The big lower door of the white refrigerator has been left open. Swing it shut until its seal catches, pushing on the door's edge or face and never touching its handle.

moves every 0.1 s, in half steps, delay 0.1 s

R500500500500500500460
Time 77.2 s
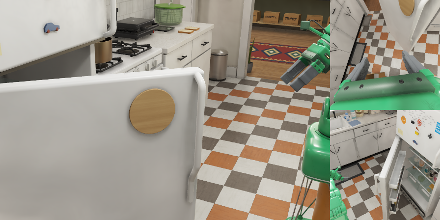C522 R582582504432573495506513599094e649504565

R482502502500504500460
R455506507502510501460
R426510511504516501460
R403516513505518504460
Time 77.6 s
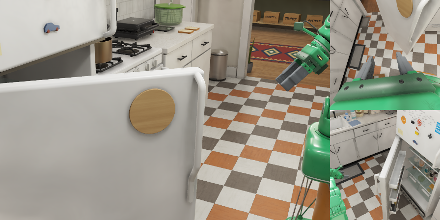C522 R573583505432573500513511598047e644505561

R394520516505520504460
R390520519504520506467e433524456
R390522521504518506500
R390520521502518505500
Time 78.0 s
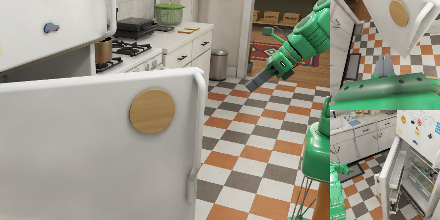C522 R549587509431571513527509596000e630510551

R392522521502518507500
R392522521502516507500
R391524523502516507500
R393526524502516507500e424542469
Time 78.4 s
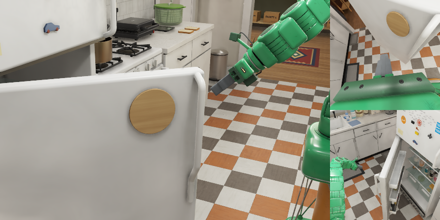C522 R523593514431568524541509591000e614517543

R393522524502516507500e423544473
R392524526501516509500e424546474
R392524526499516508500
R394526526499514508500
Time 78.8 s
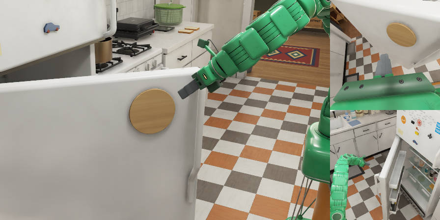C522 R502598519432566532550510586000e597527537

R392524526498514510500
R394526526496516509500
R397526525496516509500
R405524524496516509500
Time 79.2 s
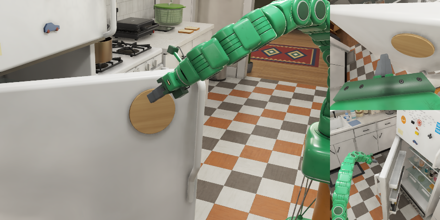C522 R479603525433563539560515579000e581540531

R422522520495512509500
R442514512495508509500
R466508506498506506500
hold
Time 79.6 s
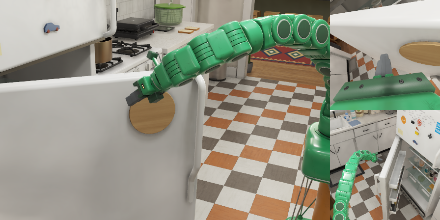C522 R467606528434562542565520573000e571550528

R496502499
hold
hold
R496500511
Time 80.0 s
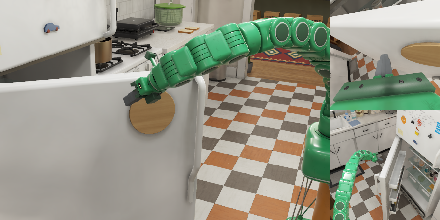C522 R466607528433561542565520573000e571550527

R488500527
R483500539
R483500539
R485500535e492506522
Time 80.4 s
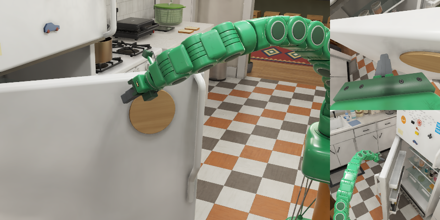C522 R463607535433561542565520574000e569550532

R486500531
R489502530
R490500533500498500500
R486500542500496500500
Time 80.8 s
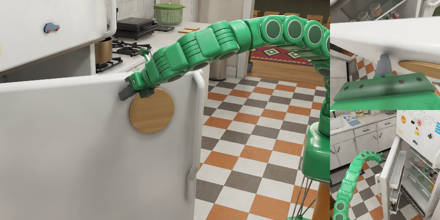C522 R460607541433562542564520574000e567550537

R485500546499494502500
R482498553499494502500
R478496560500494500500
R472496569502492501500
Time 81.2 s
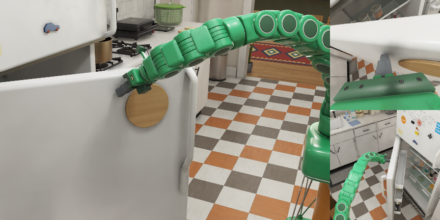C522 R456607552431561538560520577000e565549548

R466496573501490503500
R462496578502490505500
R456498582502490505500
R450500582502488505500e476520564
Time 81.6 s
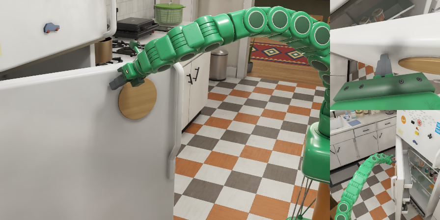C522 R448607568426559533553520582000e561549562

R446500580502488505500e475526561
R446500576502490507500e471526553
R443496573503490510500e468526550
R441494566503488510500e468528546
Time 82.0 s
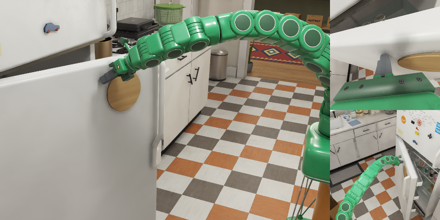C522 R436607584421555527545521587000e554555573

R443498562504490508500
R443498555503490510500
R445494550503490510500
R449496545501490509500
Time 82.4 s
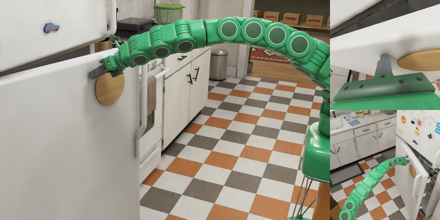C522 R424607596417551523538521590000e546561582

R451498539501492509500
R453498534501492509500
R456496531501492509500
R460498528501494509500
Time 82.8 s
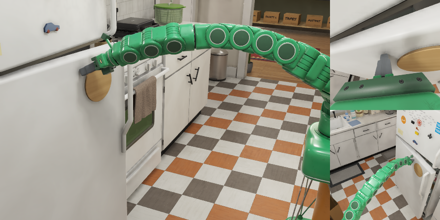C522 R414607604413546518531523592000e539567589

R464498523501494509500
R468496518502494507500
R472496517502496507500
R476500512500496504500
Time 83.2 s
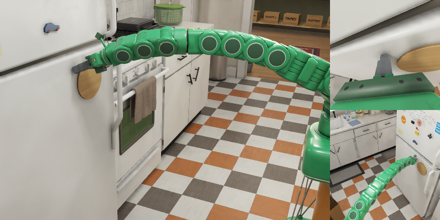C522 R407607608410541515527523594000e534574594

R481500512500496504500
R485496507
R489500507
R487500506499498502500
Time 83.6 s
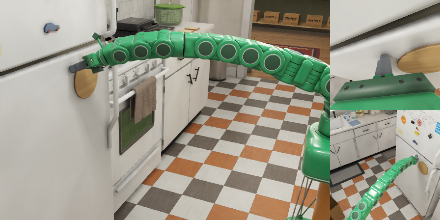C522 R404607609409540514525523594000e533577597

hold
hold
hold
hold
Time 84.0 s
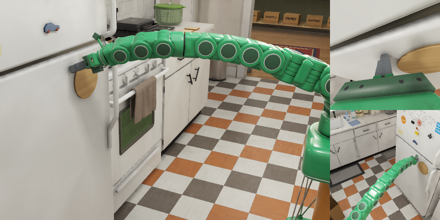C522 R404607609409540513524523594000e533577597

hold
R512494496500500496540
R535488485498500489540
R558482477496500482540
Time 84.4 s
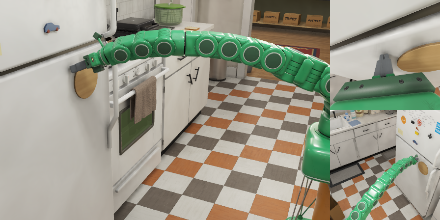C522 R407605608411543513525523594016e535572596

R574482468496500477540
R583478461496500475540
R591478457497500473540
R595472459495500473535
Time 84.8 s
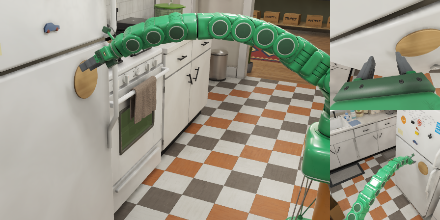C522 R425600600419557512529521593073e546553592

R584484465495500474500
R562482472496498482500
R536496484499500487500
hold
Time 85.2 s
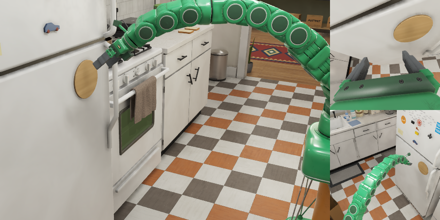C522 R438598595427568511531519593094e554542590

hold
hold
hold
hold
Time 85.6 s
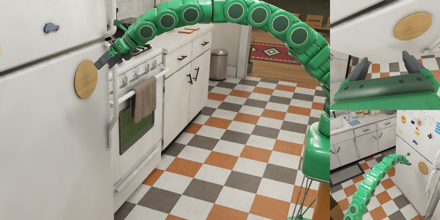C522 R438598595428568511532519593094e554542589

hold
hold
hold
hold
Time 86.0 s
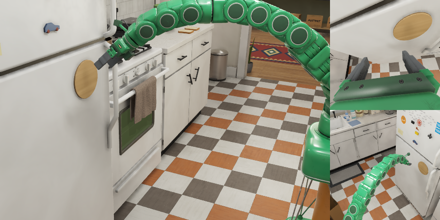C522 R438598595428568511532519593094e554542589

R500498500
hold
hold
hold
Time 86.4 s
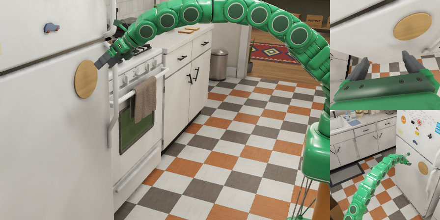C522 R438598595428568511532519593094e554542589

done
